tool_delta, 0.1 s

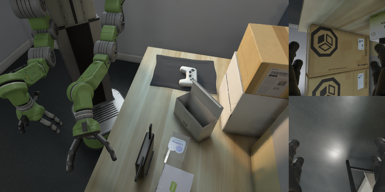R -433 714 457, 0 100 0, 100 0 -2, 126, tips 18 -74 147, 18 74 147, -18 74 147, -18 -74 147. L -175 652 278, 24 46 -86, 96 0 27, 126, tips 18 74 147, 18 -74 147, -18 -74 147, -18 74 147. Camera 823, 0 75 67, 100 0 0

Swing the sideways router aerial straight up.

R500500521i500500500m500500500 L519500509m500500500
